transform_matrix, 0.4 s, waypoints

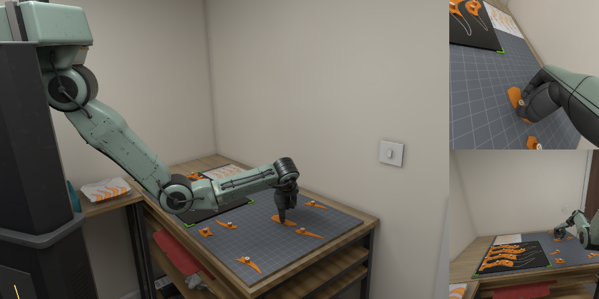R 504 -452 37, 2 0 -100, 99 15 2, 11, tips 20 35 148, 21 77 150, 8 52 89, -13 48 80. Base. Camera -531 -688 628, 88 38 -29, 38 -92 -7
matrix: -0.146 0.989 0.021 0.504 0.989 0.146 0.003 -0.452 0.000 0.021 -1.000 0.037; gripper: 0.011; thumb: 0.020 0.035 0.148; index: 0.021 0.077 0.150; middle: 0.008 0.052 0.089; ring: -0.013 0.048 0.080
base: 0.000 0.000 0.000

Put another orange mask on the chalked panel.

matrix: -0.146 0.989 0.022 0.504 0.989 0.146 0.002 -0.452 -0.001 0.022 -1.000 0.034; gripper: 0.002; thumb: 0.020 0.040 0.148; index: 0.021 0.069 0.150; middle: 0.007 0.052 0.089; ring: -0.013 0.048 0.079
